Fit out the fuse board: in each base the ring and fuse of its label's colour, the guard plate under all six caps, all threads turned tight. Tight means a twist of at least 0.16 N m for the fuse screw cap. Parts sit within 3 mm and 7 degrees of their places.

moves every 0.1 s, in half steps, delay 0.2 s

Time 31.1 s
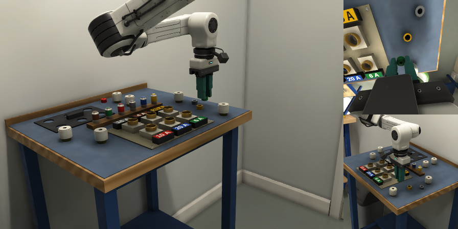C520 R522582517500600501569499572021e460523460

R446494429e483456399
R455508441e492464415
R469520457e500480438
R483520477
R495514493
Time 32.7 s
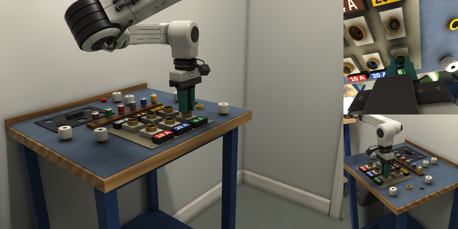C520 R508588499500600500569500572021e458516435

hold
hold
hold
R500496500
R502476508
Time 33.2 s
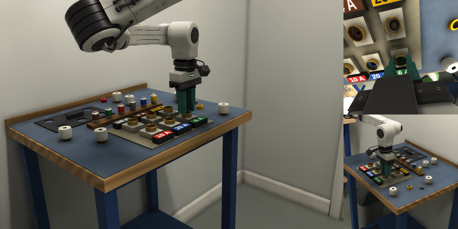C520 R508589499500600500569500572028e458516434

R508458523499500502506
R519460547
R527476570500500500500e498514590
R531496584e505520601
R532510586
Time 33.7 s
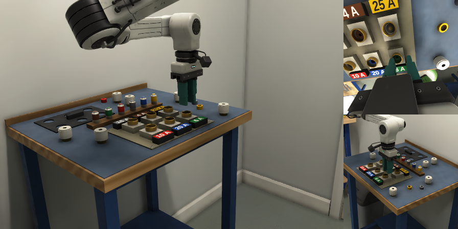C520 R511582506500600500569500572034e457517447

R531520584
R530526578
R525526566
R520520550e517512551
R512512527
